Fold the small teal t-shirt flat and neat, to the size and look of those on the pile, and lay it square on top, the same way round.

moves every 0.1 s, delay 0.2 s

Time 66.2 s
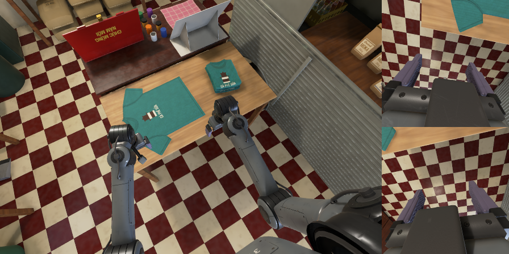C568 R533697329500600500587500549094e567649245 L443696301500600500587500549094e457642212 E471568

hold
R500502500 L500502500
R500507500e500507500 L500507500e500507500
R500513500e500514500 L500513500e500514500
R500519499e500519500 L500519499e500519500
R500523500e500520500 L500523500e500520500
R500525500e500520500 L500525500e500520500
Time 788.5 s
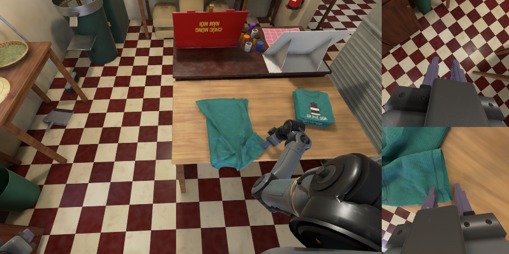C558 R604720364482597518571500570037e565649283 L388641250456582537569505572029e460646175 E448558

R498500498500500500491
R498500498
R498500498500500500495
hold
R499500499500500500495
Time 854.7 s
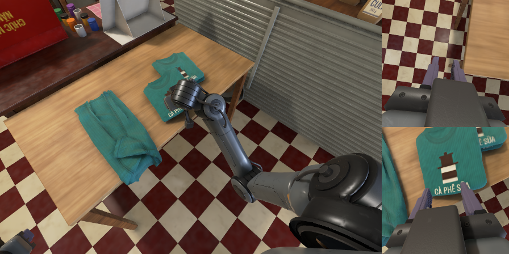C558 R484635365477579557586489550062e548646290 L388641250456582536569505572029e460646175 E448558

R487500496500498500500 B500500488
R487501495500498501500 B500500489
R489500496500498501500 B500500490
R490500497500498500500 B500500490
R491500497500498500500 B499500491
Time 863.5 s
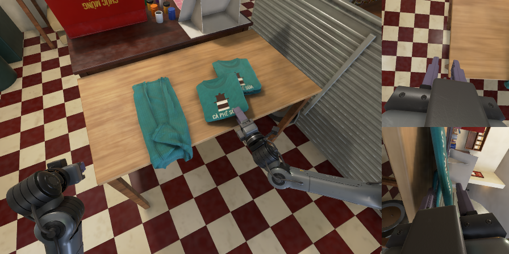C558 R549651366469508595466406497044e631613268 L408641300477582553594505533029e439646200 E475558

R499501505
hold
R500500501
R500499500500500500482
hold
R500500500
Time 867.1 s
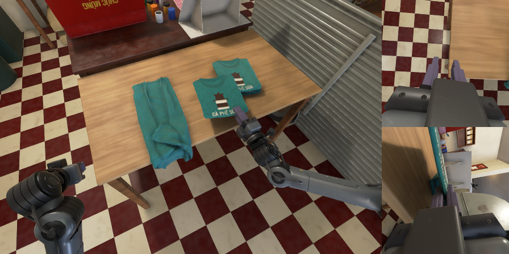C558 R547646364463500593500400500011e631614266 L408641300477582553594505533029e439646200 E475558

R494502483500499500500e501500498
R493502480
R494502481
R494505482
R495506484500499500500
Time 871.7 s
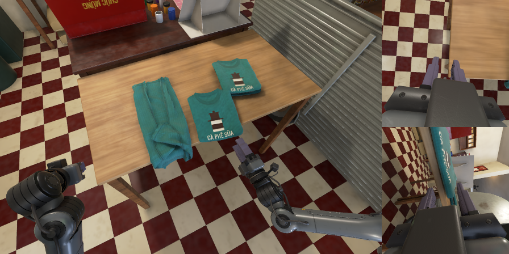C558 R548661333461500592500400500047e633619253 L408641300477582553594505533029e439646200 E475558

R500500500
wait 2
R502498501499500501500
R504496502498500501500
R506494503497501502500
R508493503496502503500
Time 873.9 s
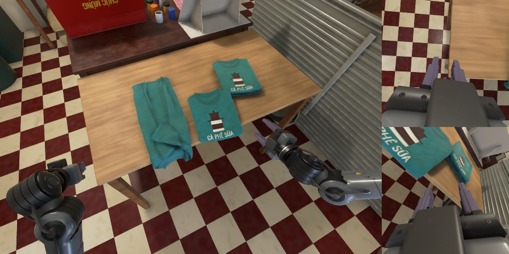C558 R569645344472540587537420548054e643563273 L408641300477582553594505533029e439646200 E475558

R503498523485510509503e498481500
R502499525485510508500
R501500524485509508500
R500501523485509508500
R500502523485510508503
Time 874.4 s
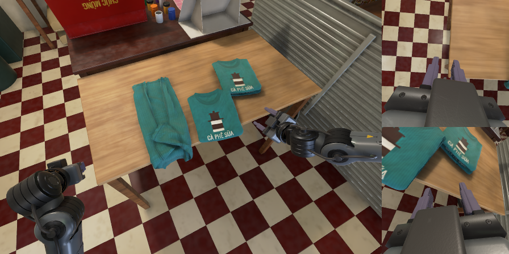C558 R571644357480559578558443558057e643558274 L408641300477582553594505533029e439646200 E475558

R500502521485511507500
R500503519485511507500
R499505518486512506500
R498507519487513504500
R497509520487513503500
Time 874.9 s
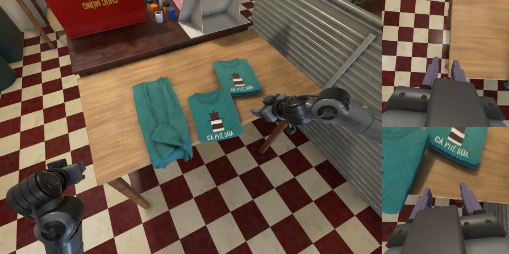C558 R571644369484576563577469556060e637590277 L408641300477582553594505533029e439646200 E475558

R497511519487513503500
R497512518487513503500e465506531
R497513518487514503500e469493531
R498512517487514503500e470489529
R498512514487513503500e470488526
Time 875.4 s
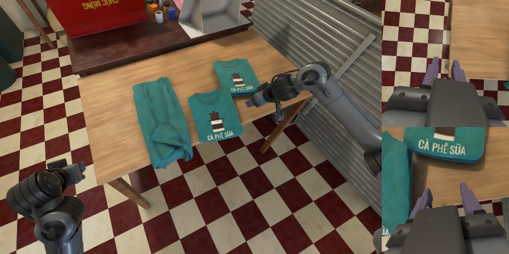C558 R569650380491589545591488540060e618599293 L408641300477582553594505533029e439646200 E475558

R498512511489512503500e474488521
R499511509491510502500e477489517
R500510507495506501500
R499509506
R500509504
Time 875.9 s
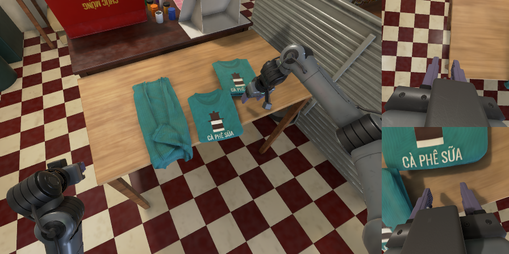C558 R568657387495596527598500520060e605593304 L408641300477582553594505533029e439646200 E475558

R500507503500500500500
R499506503
R499505503
R500504501
R500503501
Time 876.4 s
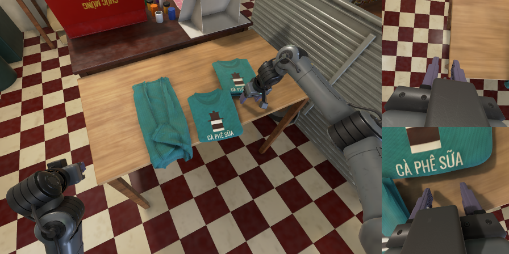C558 R568661389495596527598500519060e602594305 L408641300477582553594505533029e439646200 E475558

R500502502
R499500504
R499499506
R498500508
R498500509
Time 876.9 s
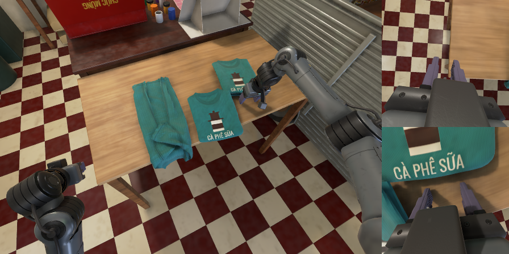C558 R567662390495596527598500519060e601594305 L408641300477582553594505533029e439646200 E475558

R498500510
R498500511
R498500511
R497499511
R498499511
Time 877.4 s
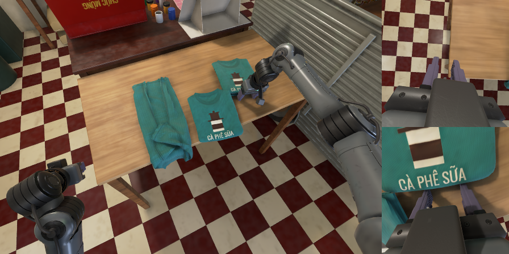C558 R566662396495596527598500519060e594592309 L408641300477582553594505533029e439646200 E475558

R498500511
R498500511
R497500510
R498500509
R499500507
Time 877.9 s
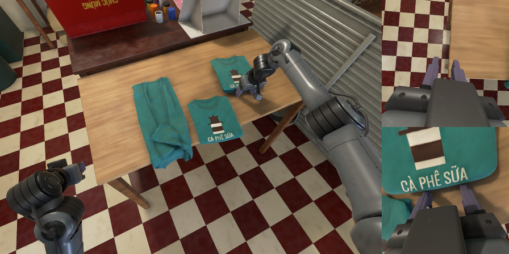C558 R565662402494596527598500519060e585587312 L408641300477582553594505533029e439646200 E475558

R499500505
hold
hold
hold
R501498499
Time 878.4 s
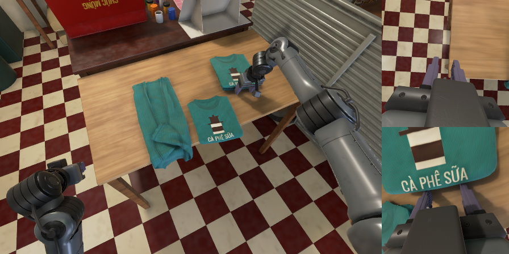C558 R565662404494596527598500519060e581585313 L408641300477582553594505533029e439646200 E475558

R501496497501501500504
R501493495502503500500
R502490493502504500507
R501488492502504501500
R498486493503505501505
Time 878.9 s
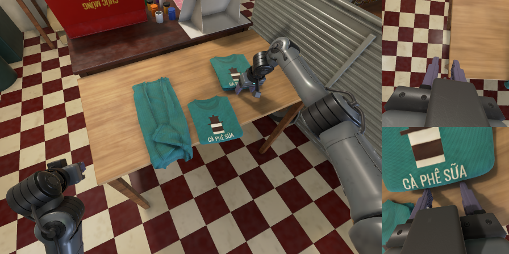C558 R565659403495596529599500516061e588588311 L408641300477582553594505533029e439646200 E475558

R496487494503506500500
R493489496503507500506
R489490498503510500500
R485490498503513500506
R480490498503514500500
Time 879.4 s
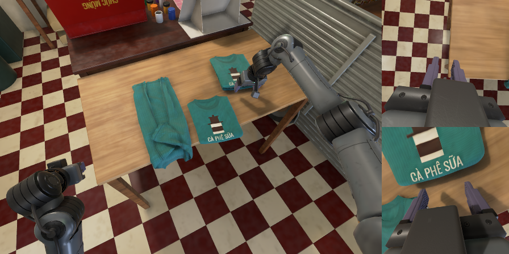C558 R563652400499594535600500504078e594591309 L408641300477582553594505533029e439646200 E475558

R477491500503514500506
R476493501503513500500
R478494502502513499504
R482496504502514499500
R485498507502514500500
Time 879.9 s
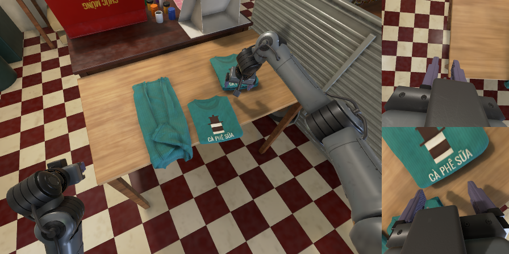C558 R551648399509592539598500478094e584591311 L408641300477582553594505533029e439646200 E475558

R487502509501513500500
R488505510500513500500
R491506510500511500500
R493506509501509500500
R496505507501506500500
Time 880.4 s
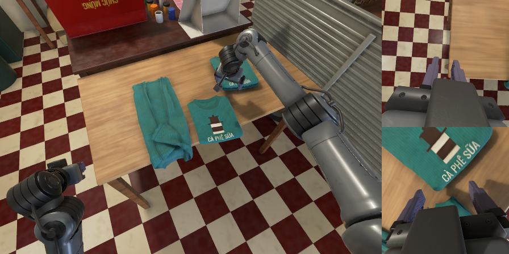C558 R544648404519591537589500454094e568586314 L408641300477582553594505533029e439646200 E475558

R498504505500504500500
R499502503
hold
hold
hold
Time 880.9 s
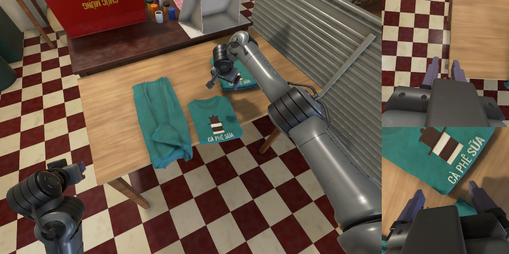C558 R542650407523591535584500446094e562584314 L408641300477582553594505533029e439646200 E475558

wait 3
R502500500500501500500 B500500501
R503500500 B500500502
R504500499 B500500503
R506500499500501500500 B500500504
R509500499 B500500505
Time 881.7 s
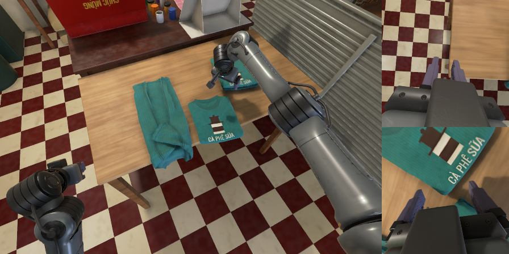C558 R543650406523591535584500445094e563584314 L408641300477582553594505533029e439646200 E475558

R510500499500501500500 B501500506
R511500498500502500500 B501500507
R511500498 B500500508
R513500498500502500500 B500500509
R514501496500502500500 B500500510
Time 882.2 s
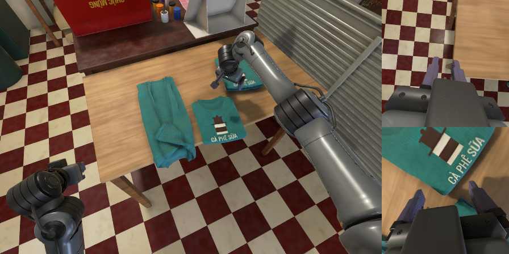C558 R549650406524591535582500443094e568585314 L408641300477582553594505533029e439647200 E475558

R515500497500502500500 B501500511
R517500497500502500500 B501500511
R517500497500502500500 B500500511
R518500496500503500500 B500500512
R519500495500503500500 B501500513
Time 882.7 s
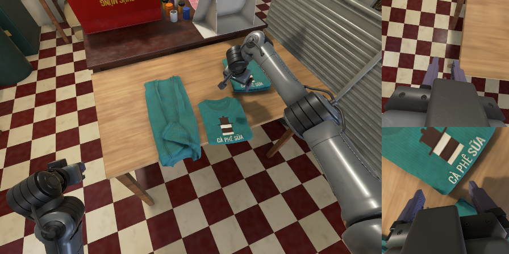C558 R557650404525591534580500440094e575588313 L408640300477582553594505533029e439647200 E475558

R519500495500503500500 B501499513
R519500496 B501499514
R520500495500502500500 B500500514
R521501494500503500500 B500500514
R520501493500503500500 B501500514
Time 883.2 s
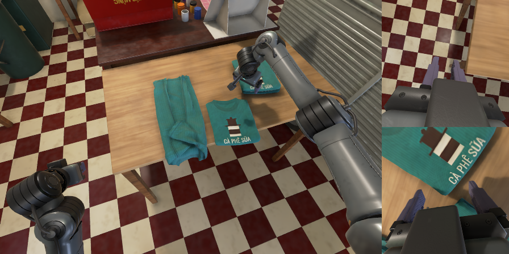C558 R568650401527591533577501436094e583590312 L408641300477582553594505533029e439646200 E475558

R520500494500503500500 B501500514
R520499495500503500500 B501500514
R520500494499503500500 B500500514
R520500493499503500500 B500500514
R519500492500503500500 B501500514
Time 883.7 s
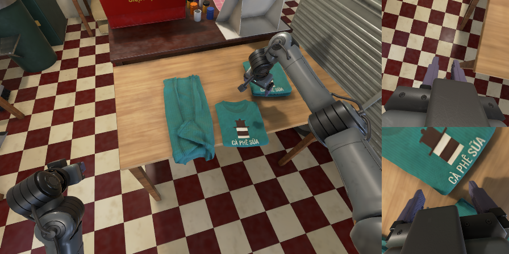C558 R580650398529591531573500432094e591591310 L408641300477582553594505533029e439647200 E475558

R519500493500503500500 B501500513
R517499495500502500500e514497496 B501500513
R517500494500502500500e517489497 B500500512
R517500493500503500500e515488498 B500500512
R517500493e514491497 B500500511
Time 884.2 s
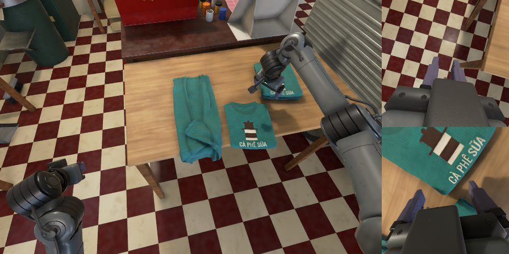C558 R590650394530591530570500428094e599589307 L408641300477582553594505533029e439647200 E475558

R514500494500502500500e512493497 B501500510
R513500495500502500500e510494497 B501500510
R512500495500502500500e509495497 B500500509
R510500495e508497497 B500500508
R510501495500501500500e507499497 B500499507
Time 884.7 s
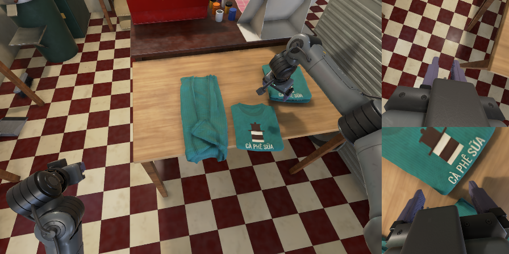C558 R598650391532591528566500425094e606586305 L408641300477582553594505533029e439647200 E475558

R509500496500501500500e507498497 B501499506
R507499497500501500500e505498498 B501500505
R505500498500501500500e503498499 B500500504
R504501498 B500500504
R504500498
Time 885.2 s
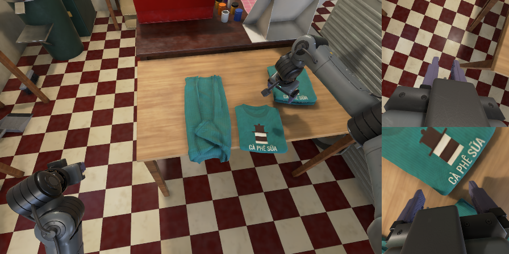C558 R602650389532591528565500424094e610585304 L408640300477582553594505533029e439646200 E475558

hold
hold
hold
hold
R500504500
R500509500
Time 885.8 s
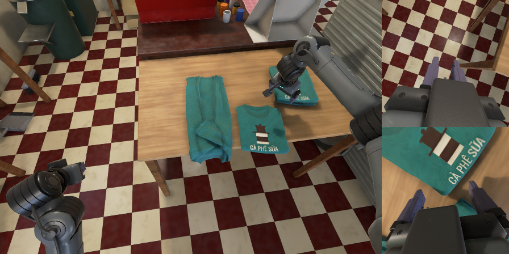C558 R603650389532591528565500424094e610584304 L408641300477582553594505533029e439646200 E475558

R500512499
R499514499
R499515500
R500515500
R500513500
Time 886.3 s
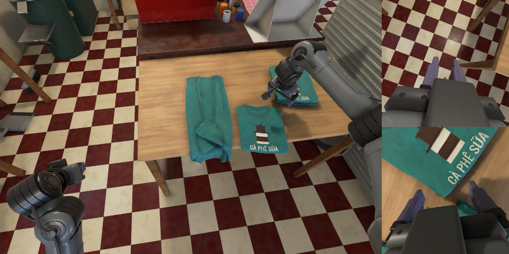C558 R603656388532591528565500424094e610587303 L408641300477582553594505533029e439646200 E475558

R500510500
R501505501
hold
R503500503
R505500504
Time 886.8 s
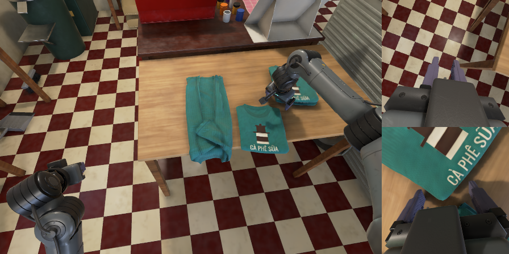C558 R603662389532591528565500424094e610589303 L408641300477582553594505533029e439646200 E475558

R506500505
R506500506
R508500506
R510500506
R511500506500501500500
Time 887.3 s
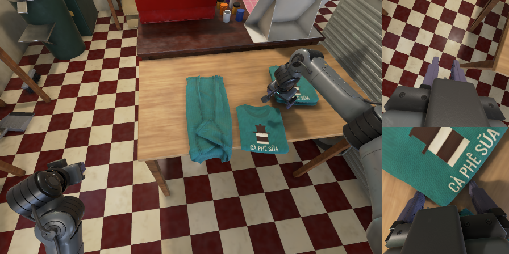C558 R606662391532591528565500424094e608588304 L408641300477582553594505533029e439646200 E475558

R511500506
R511500506
R512501507
R512501506
R512502506
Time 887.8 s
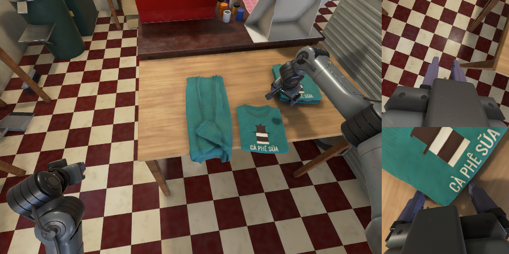C558 R611661395532591527564500423094e607587305 L408641300477582553594505533029e439646200 E475558

R513502505
R513502505
R514503505
R514503505
R515503505
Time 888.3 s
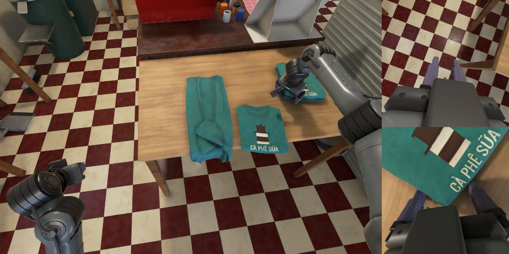C558 R617661398532591528565500424094e604586306 L408641300477582553594505533029e439647200 E475558

R516503505
R516503504
R515504503
R513503502
R512504501
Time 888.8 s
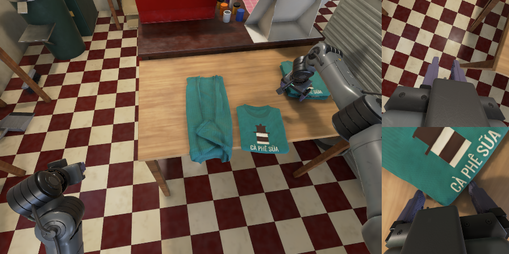C558 R624661402532591528565501424094e599584309 L408641300477582553594505533029e439646200 E475558

R509504500
R507504499
hold
hold
R500500496500500499500
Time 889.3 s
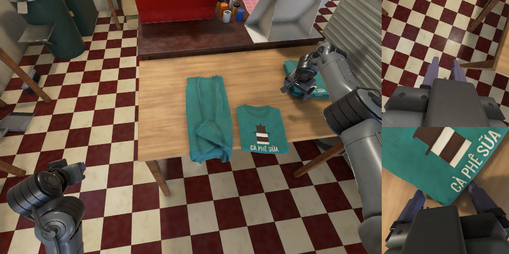C558 R628661403532591528565501424094e595582311 L408641300477582553594505533029e439646200 E475558

R496497493500499500495
R489493489
R483488486500498500491
R481484484501497500500
R482482482501496500494
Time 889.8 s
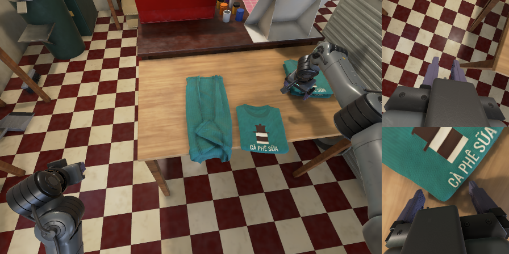C558 R625658400532590529566501425092e607583306 L408641300477582553594505533029e439646200 E475558

R483480480501493500500
R483479480502491499494
R483477479502490498500
R483476477502489498494
R484475476502489498500
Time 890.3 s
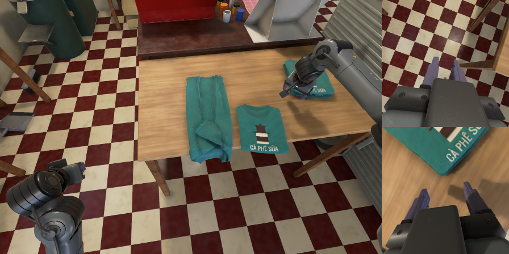C558 R615648389530589536575502433073e623581296 L408641300477582553594505533029e439646200 E475558

R485474475502490498495
R486475475501490498500
R487476476501491498500
R490481481501493499500e511486489
R493487488501495499500e509487492
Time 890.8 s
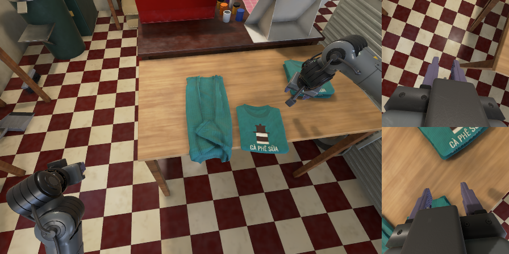C558 R607634375526586545586500450062e634575286 L408641300477582553594505533029e439646200 E475558

R497493495
R499498499500499500497
R499500500499500500497
hold
hold
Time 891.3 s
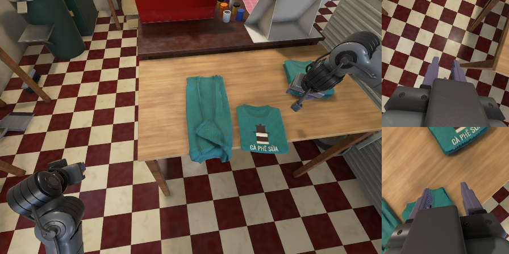C558 R605629371524585547589500455062e636571284 L408641300477582553594505533029e439646200 E475558

hold
hold
R500498500 L500498500
R500492500e501491498 L500492500e500492500
R500484500e501482498 L500484500e501483500
R500478501e501478499 L500478500e500479500
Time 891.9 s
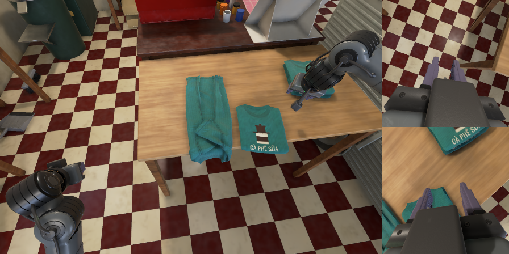C558 R605629371524585547589500455059e636571285 L408640300477582553594505533029e438646200 E475558

R500474500500500500500e500479500 L500475500e497478502
R500475500e500479499 L500476500e498478502
R500479500e500480500 L500479500e500479500
R500480500e500480500 L500480500e501480500
R500480500e500480500 L500480500e500480500
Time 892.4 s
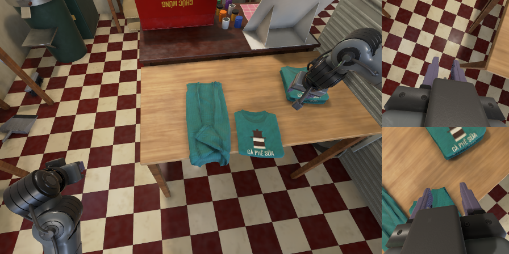C558 R605627371524585547589500455059e636571284 L408639300477582553594505533029e438646201 E475558

R500482500e500481499 L500482500e501480499
R500488500e501483499 L500488500e504483497
R500495500
hold
hold
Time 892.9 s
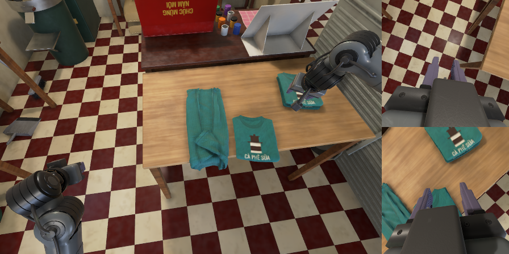C558 R605629371524585547589500455059e636571284 L408641300477582553594505533029e439647200 E475558

hold
hold
hold
R498500500500499500500
R494501501500496500500
R488503503500493499500
